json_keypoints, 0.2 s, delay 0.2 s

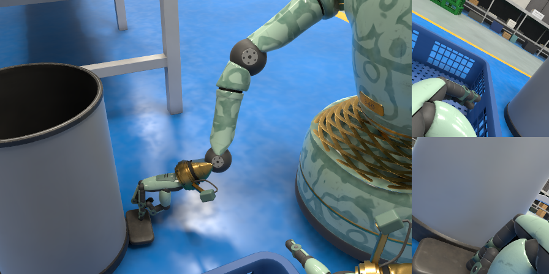R 518 -148 27, 49 13 -86, 80 -45 39, 0, tips 18 37 67, 15 40 104, 5 37 62. L 405 166 186, 30 -91 -30, -92 -35 15, 81, tips 13 10 103, 18 -89 104, 3 -89 105. Camera 603 446 636, -30 -76 -57, -93 37 0
{"right": {"points": [459.1, -163.0, 130.5, 509.7, -143.1, 23.0, 525.7, -152.2, 30.7], "thumb": [17.8, 36.8, 67.4], "index": [14.5, 39.7, 104.3], "middle": [5.3, 36.6, 62.3]}, "left": {"points": [368.8, 274.3, 221.7, 358.4, 147.7, 193.4, 451.2, 183.4, 178.4], "thumb": [12.7, 10.2, 103.3], "index": [17.8, -89.0, 104.3], "middle": [3.4, -89.4, 105.3]}}

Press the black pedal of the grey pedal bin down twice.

{"right": {"points": [458.0, -163.0, 119.2, 507.8, -142.9, 11.4, 523.9, -152.0, 19.1], "thumb": [18.5, 37.5, 68.2], "index": [13.5, 44.7, 105.3], "middle": [5.3, 36.6, 62.2]}, "left": {"points": [368.6, 274.4, 222.1, 358.1, 147.8, 193.8, 451.0, 183.5, 178.9]}}
